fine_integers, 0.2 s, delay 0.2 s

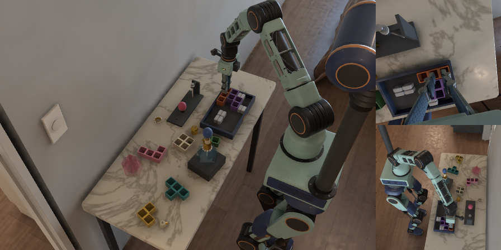R 455 -329 73, 0 0 -100, 0 -100 0, 21. Base. Camera -28 911 1395, 31 -56 -77, -88 -47 -2
45502,-32932,7317,-31396,-54,-59,2100,0,0,0

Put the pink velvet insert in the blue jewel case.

47950,-24033,10313,-31077,-4255,-17,2100,-13,-1,1
